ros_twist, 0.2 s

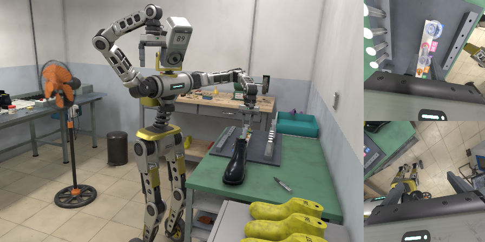R 252 -316 517, 0 0 -100, 0 -100 0, 110. L 428 260 155, -2 -1 -100, -93 -37 3, 30. Base. Camera 1168 -1156 624, -63 72 -28, 74 67 4

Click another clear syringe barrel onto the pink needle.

right_twist: {linear: {x: 0.000, y: 0.000, z: 0.000}, angular: {x: 0.00, y: 0.00, z: 0.00}}
right_gripper: {position: 0.110}
left_twist: {linear: {x: -0.002, y: 0.000, z: 0.002}, angular: {x: 0.00, y: 0.02, z: 0.00}}
left_gripper: {position: 0.046}
cmd_vel: {linear: {x: 0.000, y: 0.000}, angular: {z: 0.00}}
